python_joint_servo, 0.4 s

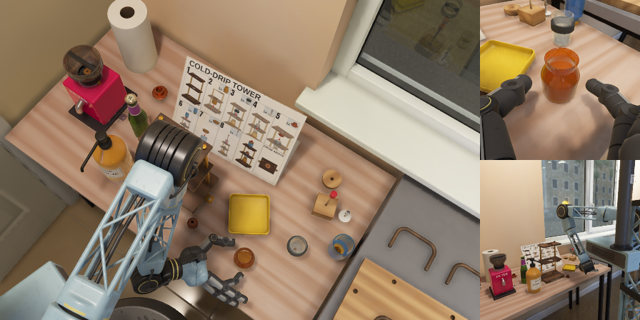R joints -25 79 1 135 46 -90 114, 537 16 63, 82 -40 -41, -43 -90 0, 79, tips 0 -53 176, 30 123 158, 0 49 178, -30 123 158. Torso joints 715. Base. Camera 364 -162 1505, 26 27 -93, 77 -64 3
arm.servo_j([-0.431, 1.373, 0.025, 2.354, 0.800, -1.563, 1.994])
arm.gripper.move(0.079)
arm.move_thumb(0.000, -0.053, 0.176)
arm.move_index(0.030, 0.123, 0.158)
arm.move_middle(0.000, 0.049, 0.178)
arm.move_ring(-0.030, 0.123, 0.158)
torso.move(0.715)
base.move(0.000, 0.000, 0.000)

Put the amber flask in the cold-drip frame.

arm.servo_j([-0.408, 1.380, -0.007, 2.315, 0.747, -1.533, 1.982])
arm.gripper.move(0.067)
arm.move_thumb(0.000, -0.047, 0.176)
arm.move_index(0.030, 0.125, 0.157)
arm.move_middle(0.000, 0.042, 0.178)
arm.move_ring(-0.030, 0.125, 0.157)
